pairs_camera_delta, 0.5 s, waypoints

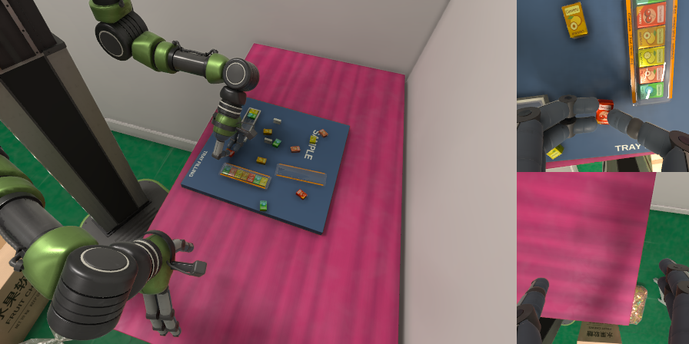R -146 208 542, 13 61 79, -8 80 -60, 126, tips 0 -75 146, 12 74 147, -12 74 147. L -83 -58 867, -1 58 81, -54 68 -50, 9, tips 0 13 128, 12 -13 130, -12 -13 130. Base. Camera 716, 4 -57 -82

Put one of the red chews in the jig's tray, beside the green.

R: position x=-1 y=-1 z=+0 | L: position x=+38 y=-98 z=+26 rotation rx=-6.1 ry=+7.6 rz=-15.7 grip=-9 thumb thumb_x=+0 thumb_y=-4 thumb_z=-2 index index_x=+0 index_y=+4 index_z=-2 middle middle_x=+0 middle_y=+4 middle_z=-2 | base forward=+0 left=+0 turn_left=+0.0
